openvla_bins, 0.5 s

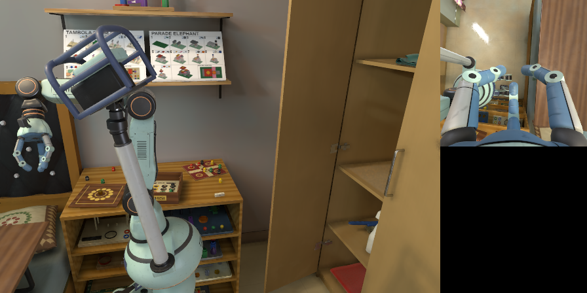R -566 61 933, 20 96 -19, -93 25 28, 32, tips 0 -24 147, 21 12 147, -20 12 146. Base. Camera 858, 1 -93 -36

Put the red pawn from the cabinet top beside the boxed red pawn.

123 126 222 170 119 121 57 128 128 128 128 128 128 128 128 128 128 128 128
